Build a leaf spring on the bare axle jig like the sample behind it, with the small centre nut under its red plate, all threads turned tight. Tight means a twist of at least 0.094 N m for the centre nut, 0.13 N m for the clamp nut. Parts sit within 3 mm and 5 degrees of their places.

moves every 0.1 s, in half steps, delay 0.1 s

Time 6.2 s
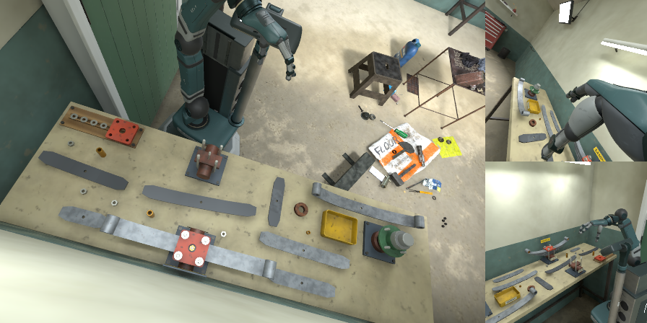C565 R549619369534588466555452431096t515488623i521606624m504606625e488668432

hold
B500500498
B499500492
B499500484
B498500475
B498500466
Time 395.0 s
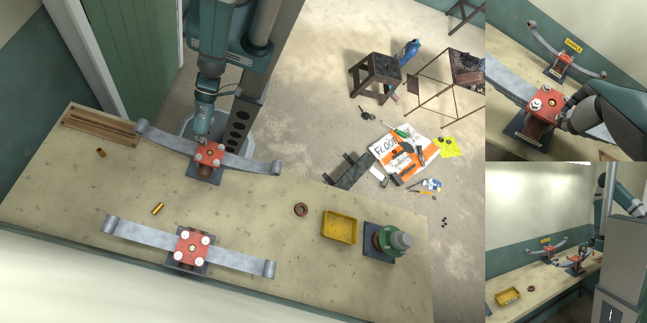C565 R509678340513599491465496406006t515533625i515563626m506545565e508540372

Rt500499500
Rt500499500m500500502
Rt500499500m500501503
Rm500501504
Rt500499500m500501504
R500500500502498502500m500498505
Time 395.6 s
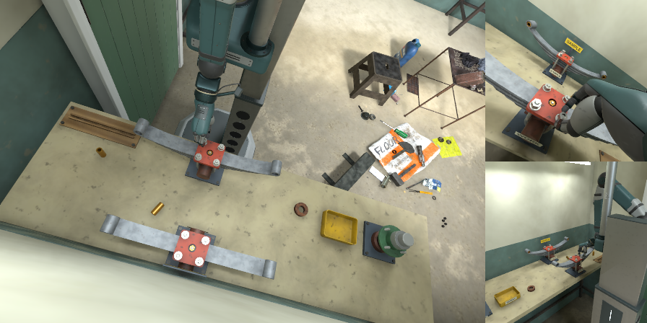C565 R509679340513599491465496406010t515530624i516565625m506545568e508540372

R500502500504492506500t500499500m500498504
R502504498506484510500m500499504
R502506496508476516500m500500502
R502504496508474518500
R502502498506480514500
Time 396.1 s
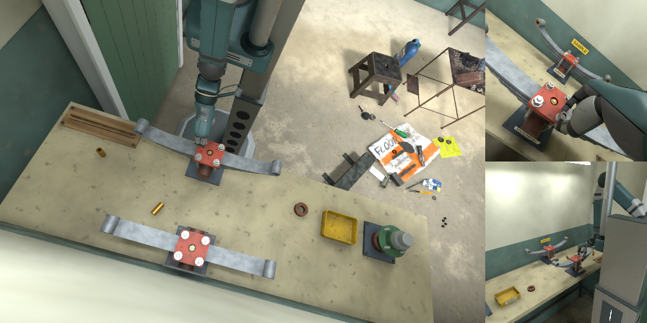C565 R509679340507600497475498403010t515529624i516565625m506543574e509540372

R494502500504490508500
R482500502502500504500
R476500496500506500500
R484500484
R508500480500498500500
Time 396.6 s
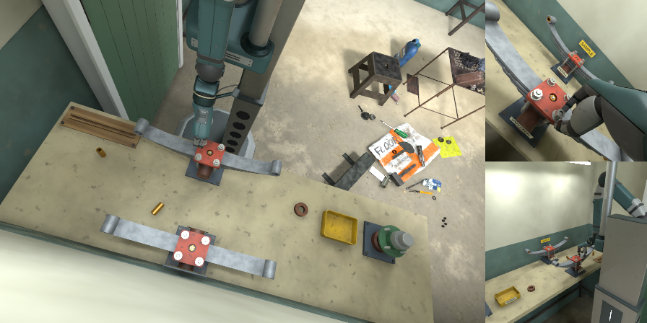C565 R506680340500600500483500401010t515529624i516565625m506543574e508539373

R538500483500488500500
R548500501500486500500
R534500527t507506499
R501500538498502500500t505507499
R465500529498512500500t501502500
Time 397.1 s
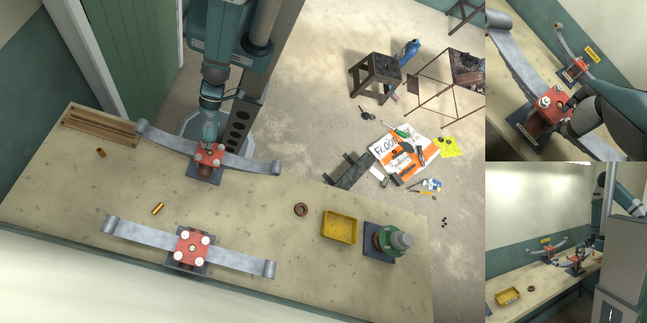C565 R512680339500600500489500401011t515528624i516565625m506543574e512539372

R454500503500514500500
R468500475
R497500462500498500500t499499500i499495499
R533500471500488500500
R546500497500486500500i500499500
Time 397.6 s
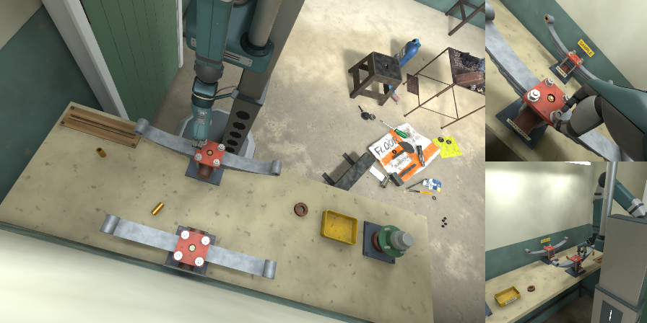C565 R506680338500600500483500401013t514526625i515565625m506543574e508539372

R534498525t505507499
R501500538500502500500t503507499
R465500531500512500500t501502500
R454500503500514500500
R466500475
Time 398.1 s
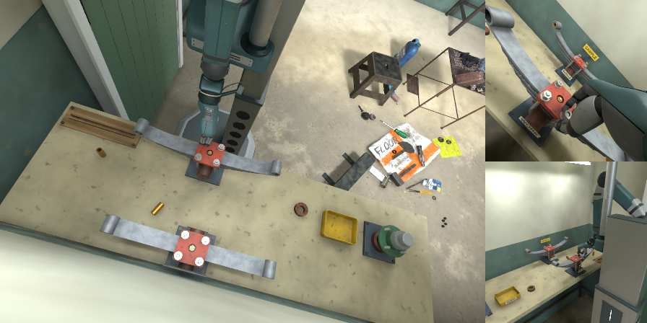C565 R509680342500600500486500401011t516530624i516569626m506543574e510539372

R497500462500498500500t500499500i500495499
R535500471500488500500i500499500
R548500497500486500500
R532498525t505507499
R501500538500502500500
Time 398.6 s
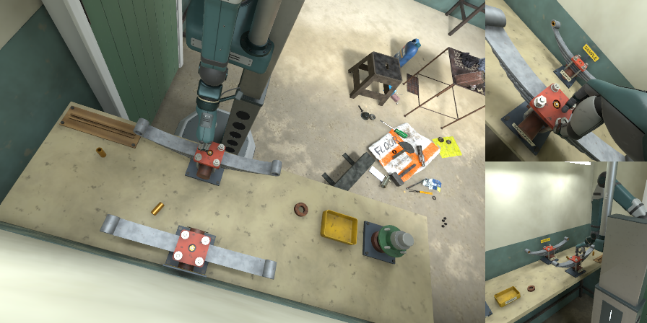C565 R511680337500600500488500401014t514525625i515564625m506543574e511539372

R465500531500512500500t501502500
R454500503500514500500t499500500
R466502475
R497500464500498500500i500495499
R535498471500488500500
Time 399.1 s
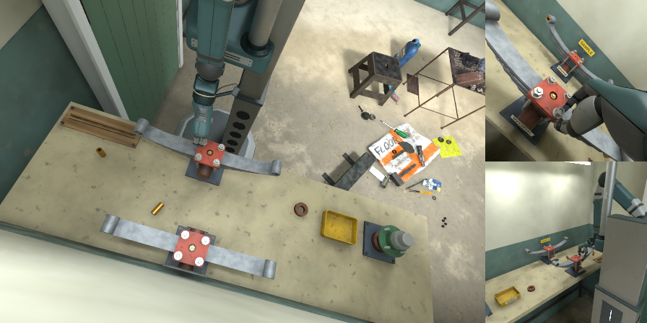C565 R506680340500600500482500402010t515530624i515566626m506543574e507539373

R548498497500488500500t502501500i499500500
R534500525498492500500t506506500
R515500536t504506500
R504500524t501502500
hold
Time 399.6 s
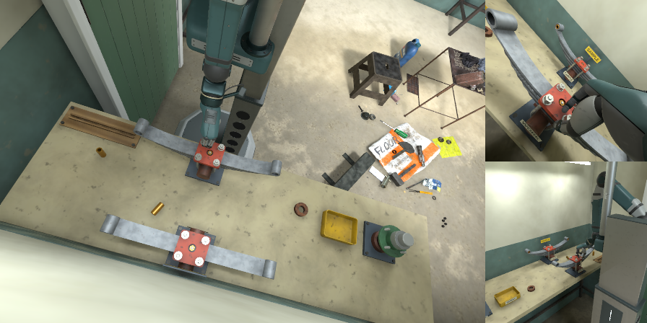C565 R512680341500600500489500401010t516529625i515565626m506543574e512539372

R502500500t499499500
hold
R484500502500504500500
R460500507500512500500
R452500495500514500500
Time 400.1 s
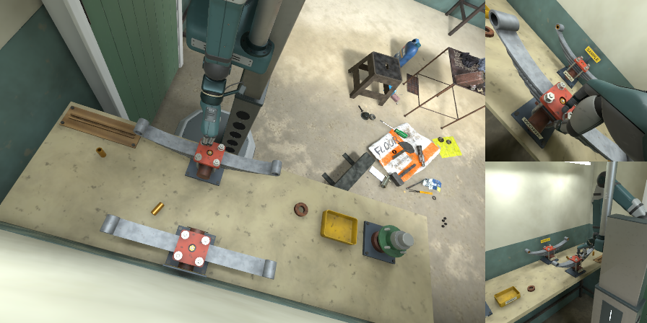C565 R512680342500600500488500401010t515529625i515565626m506543574e511539372

R464500475i500495499
R497500464500498500500i501495499
R536500473500488500500i500498500
R546500497500488500500
R532498525500492500500t505507499i500501500
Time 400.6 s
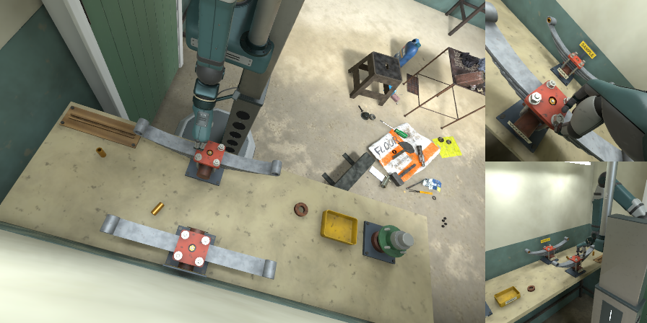C565 R508680337500600500486500401016t511523625i515564625m506543574e510539372

R501500538500502500500t503506499
R465500531500512500500t501502500
R454500503500514500500
R466500473t499499500i499495499
R497500462500498500500i500494499
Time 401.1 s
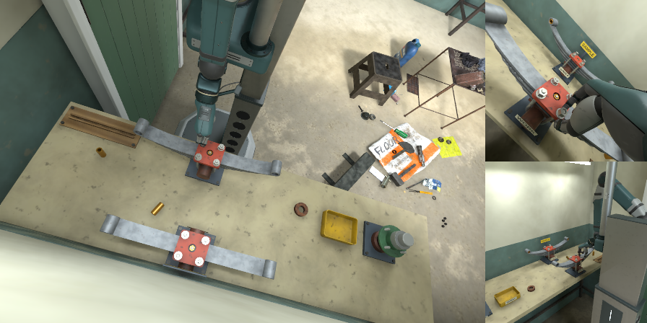C565 R507680342500600500483500401012t516530625i515569626m506543574e508539373

R536500473500490500500i500498500
R548500499500488500500t502502500
R534498525498492500500t506506499
R501500538498500500500t504506499
R463500531500512500500t501502500
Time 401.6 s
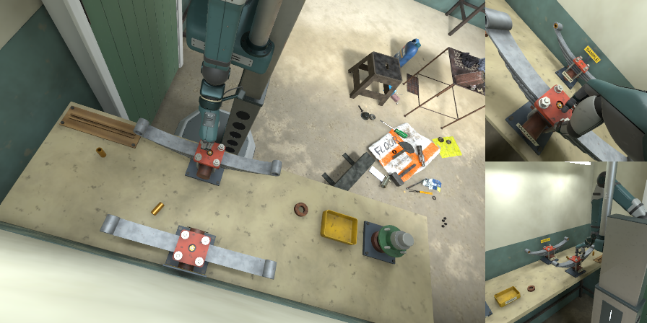C565 R512680339500600500489500401011t514528625i515564626m506543574e512539372

R452500503500514500500
R466502473t499499500
R499500462500498500500i500495499
R536500473500488500500i500499499
R548498499500486500500
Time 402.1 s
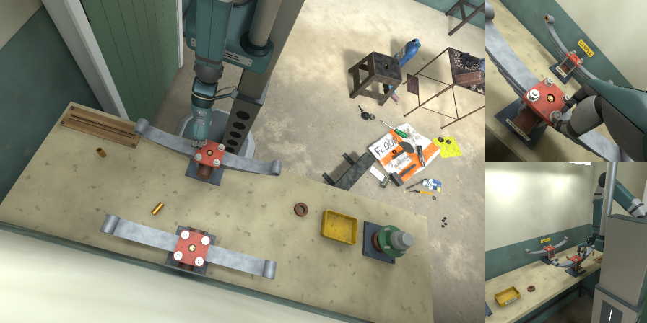C565 R506680338500600500483500401012t513527625i515565626m506543574e508539372

R532498525t506507500
R501500538500502500500
R465500531500512500500t501502500
R454500503500514500500
R466502473t499499500
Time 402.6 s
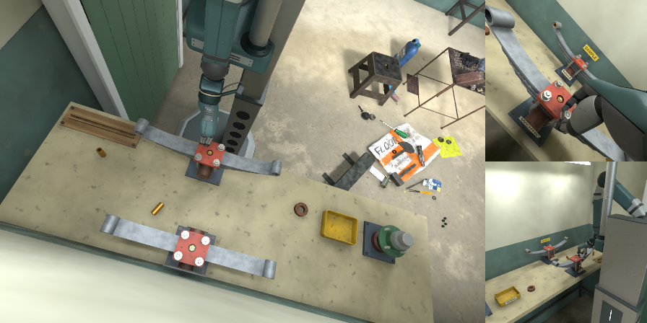C565 R509680342500600499486499401012t516530625i516569626m506543574e510539372

R497500462500498500500i500494500
R535498471500490500500i500498500
R548498499500488500500
R532500525500492500500t505507499i500501500
R501500538500502500500t503506499
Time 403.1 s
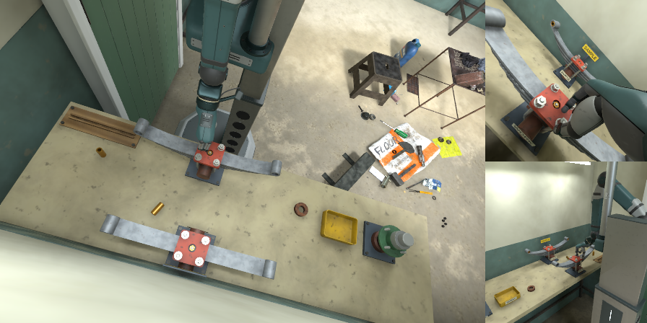C565 R511680337500600500488500401014t513525625i515564625m506543574e511539372

R465500529500512500500t501502499
R454500503500514500500
R466502475t499499500i499495499
R497500462500498500500i500494499
R535498471500488500500i500498500
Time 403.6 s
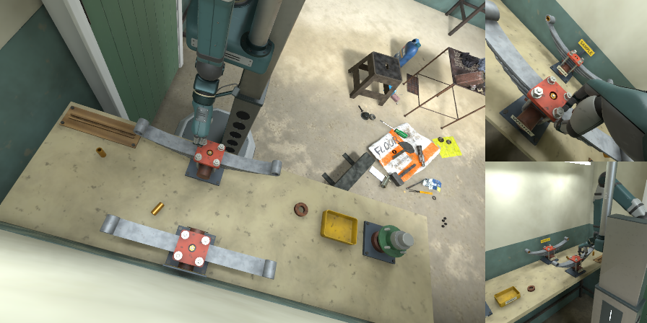C565 R505680340500600500482500402010t515530624i515566626m506543574e507539373

R548498497500486500500t502502500
R534500525t506507500i500501500
R501500538498502500500
R463500531498512500500t501502500
R454500515500514500500
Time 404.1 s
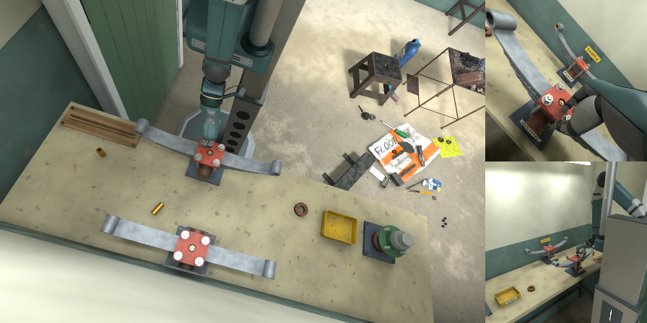C565 R512680341500600500488500401010t516529625i516564625m506543574e511539372

R472502508t499499500i499495499
Ri500493499
Ri500494499
hold
R498500488
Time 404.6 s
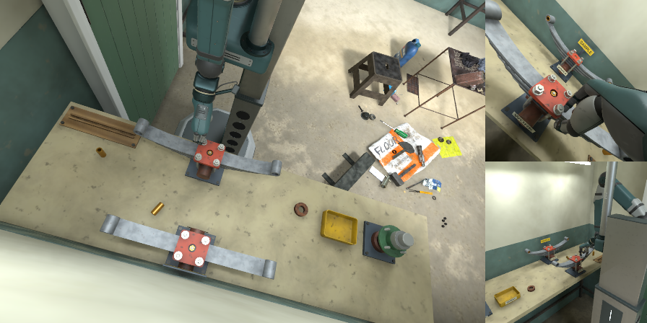C565 R506680343500600500482500402011t515529625i515566626m506543574e507539373

R495498466i500496499
R509498458500496500500i500497499
R537500471500488500500i500501500
R548500499500486500500
R534500527t507506499i500502500
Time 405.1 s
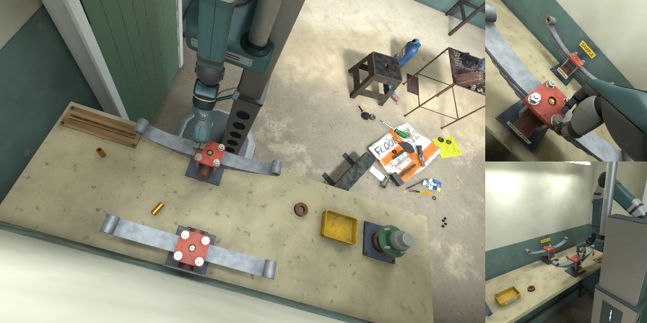C565 R508680337500600500486500401014t510524625i515562625m506543574e509539372

R501500538500502500500t505507499
R465500529500512500500t501502499i500501500
R454500501500514500500t499500500
R466500475
R497500464500498500500i499495499
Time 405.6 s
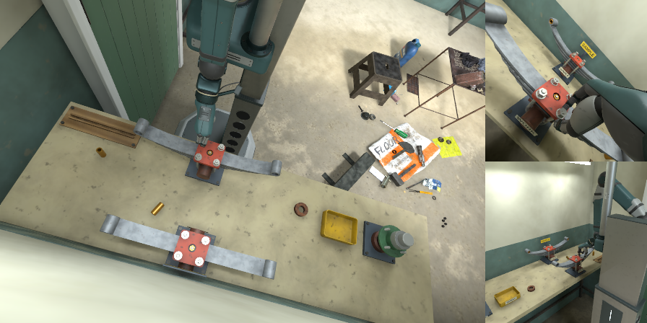C565 R507680342500600500483500401011t516530624i515568626m506543574e508539373

R535500471500488500500i500499500
R548500497500486500500
R534498525t505506499
R501500538498502500500t504507499
R463500531498512500500t501502500
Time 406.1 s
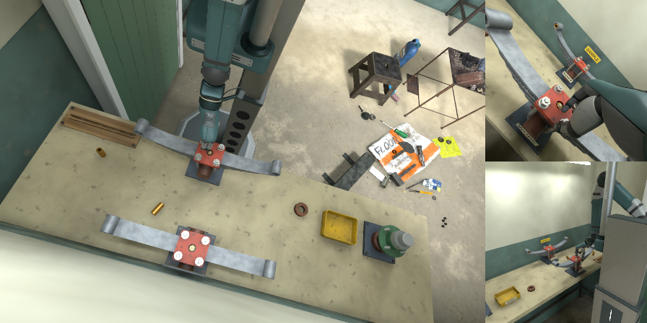C565 R512680339500600500489500401011t514528624i516565625m506543574e512539372

R452500499500514500500
R465502465t499499500i499495499
R497500452500498500500
R535498467500490500500
R548498501500488500500
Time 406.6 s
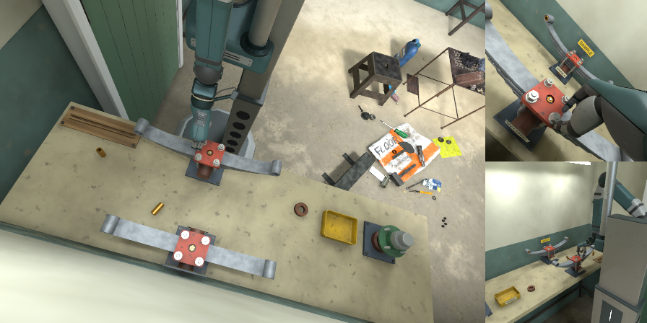C565 R506680337500600500483500401014t512526625i515565625m506543574e508540372

R537498541500492500500t510510499
R503500556500502500500t508511499
R465500541498512500500t502503500
R452500497500514500500t499500500
R461502455502508500500
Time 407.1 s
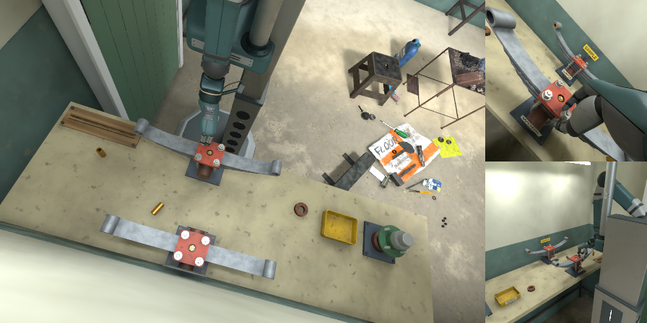C565 R510680343500600499486499401012t517531624i516571626m506543574e510539372

R493500438500498500500t499499500i500492499
R533500455500488500500i500498500
R548498501500488500500
R539500553498492500500t512511500
R507500570498502500500t513515499
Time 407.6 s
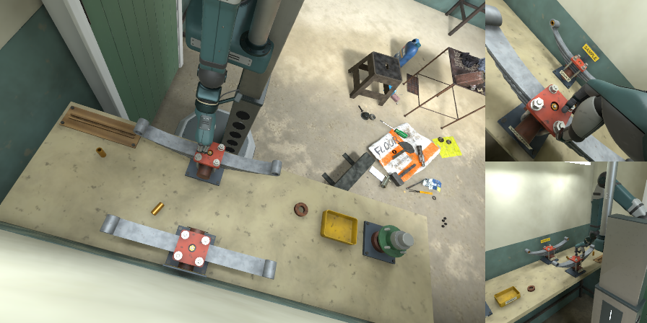C565 R510680336500600501488501401021t506518625i515564625m506543574e511539372

R467500551500512500500t503505499
R452500509500514500500t499500500
R458502477
R465502467i495498499
R482500476500500500500i494502500
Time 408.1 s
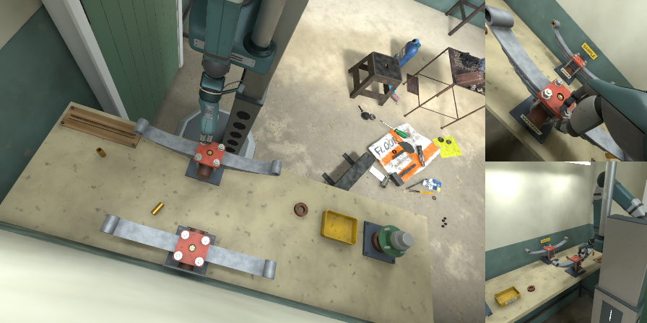C565 R510680343500600500485500401008t516530624i520562625m506543574e510539372

R498500494502498500500i496500499
R510498498i499500500
R506498498500498502500
R500500498i500501500
hold
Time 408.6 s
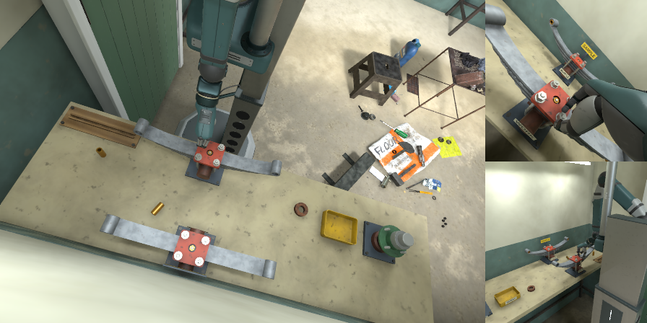C565 R509680340500600500485500401009t515530624i515564625m506543574e509539372

hold
hold
R498500500
hold
hold
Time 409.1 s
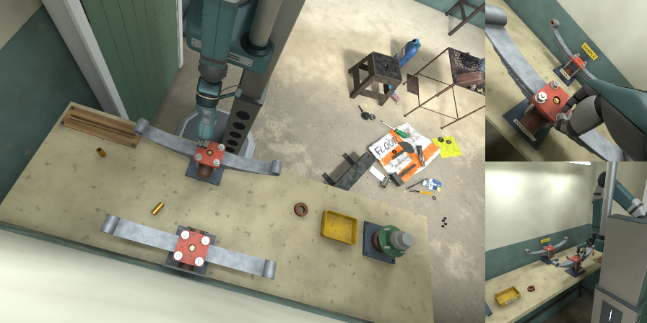C565 R509680339500600500486500401010t515529624i515565625m506543574e510539372

R486500504500504500500
R474500502500508500500
R472500487500508500500
R481500468
R513500464500494500500
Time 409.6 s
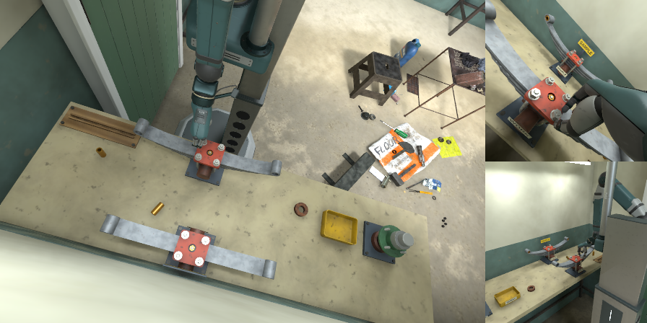C565 R505680339500600500482500402010t515529624i515565625m506543574e507539373

R544500479500488500500
R552500525498486500500
R543500565t514506500
R507498568500504500500t518508500
R465500537500514500500t505503500
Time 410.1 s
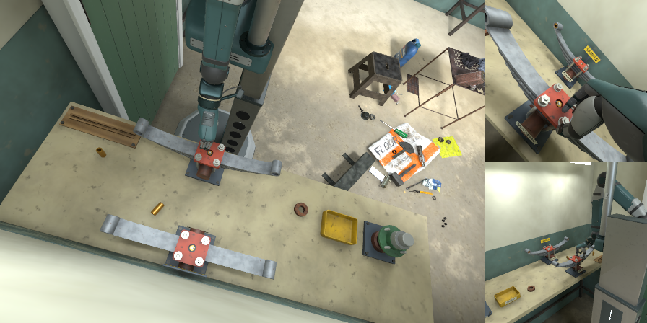C565 R512680340500600500490500401012t512527624i515565625m506543574e512539372

R455502471t500500501i500499500
R463502425
R491500436502496500500t499499500
R532498479500490500500
R537498533t501515498
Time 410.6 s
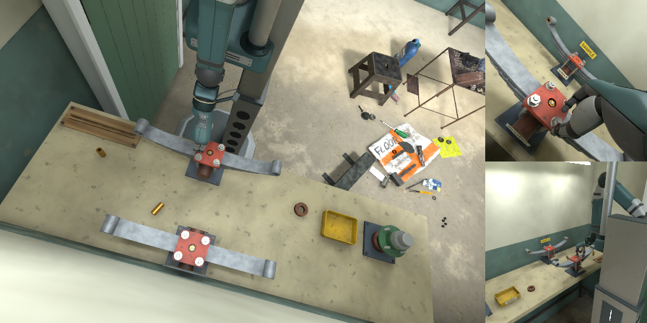C565 R507680336500600501485501401023t514517626i516565625m506543574e509540372

R509498570498500500500t504517497
R471500563500510500500t501506499
R450500523500516500500t500499500
R454502489
R466504473502506500500i496490498
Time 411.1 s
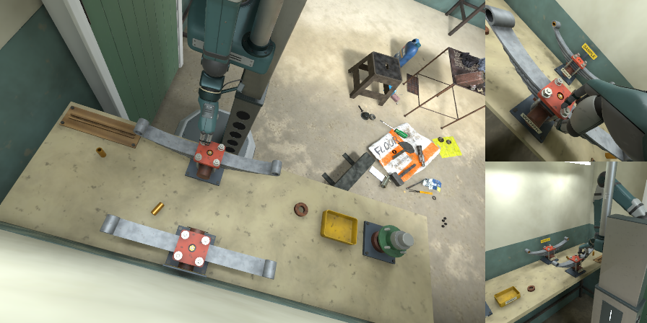C565 R510680344500600499485499401012t515531624i520572627m506543574e509539372

R492502478500498500500i498489498
R520498486500494500500i499495499
R522498494i499500500
R506500498500498500500i500502500
R498500500
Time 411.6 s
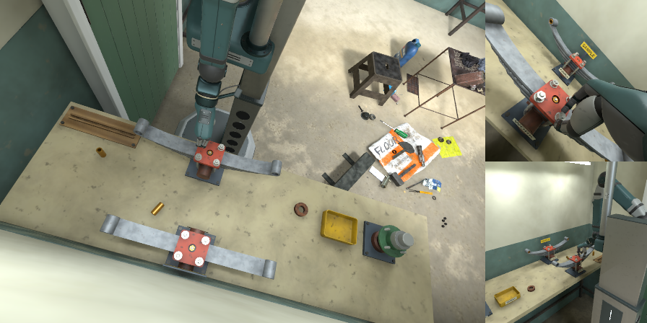C565 R509680340500600500485500401009t515529624i515562625m506543574e509539372

hold
hold
hold
hold
R486500504500504500500
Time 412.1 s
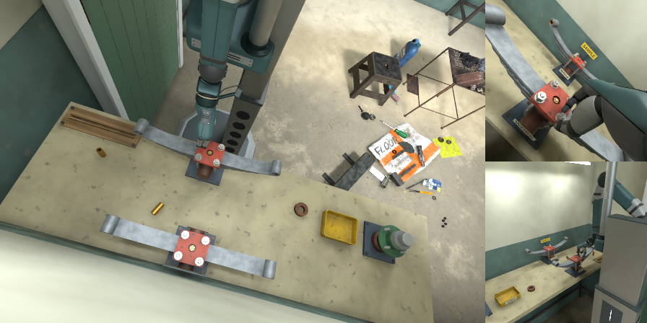C565 R509680339500600500485500401010t515529624i515564625m506543574e509539372

R474500502500508500500
R472500487
R481500468
R513500466500494500500
R544500479500488500500
